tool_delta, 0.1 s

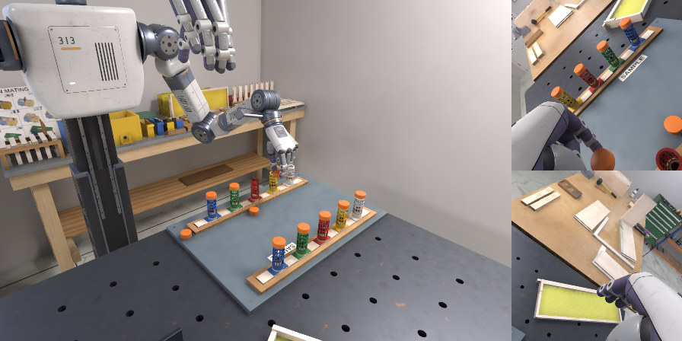R -76 41 468, 0 100 0, 65 0 -76, 96, tips 15 -12 123, 21 106 124, 4 106 125, -13 107 122, -28 104 102. L 72 400 837, 1 100 -1, -49 2 87, 10, tips 15 -29 124, 15 -65 125, 6 -44 64, -9 -41 57, -21 -41 52. Base. Camera 1378, 0 43 90, 100 -1 0

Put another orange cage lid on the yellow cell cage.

R499500500t500500500 L488534498499499499490t505459479i509540478m500500499r499499499l500500499 B500500500
